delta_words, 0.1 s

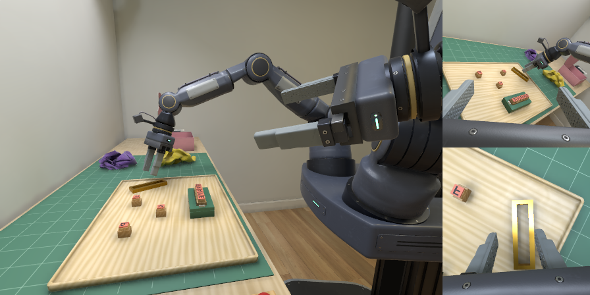R -230 215 672, -28 93 -25, -67 -1 74, 49. L 80 17 298, -78 23 58, 45 -44 78, 110. Camera 285, 0 21 98, 100 0 0

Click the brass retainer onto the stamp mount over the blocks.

R left 7 down 1 away 6 cw 2 L right 0 tipaway 0
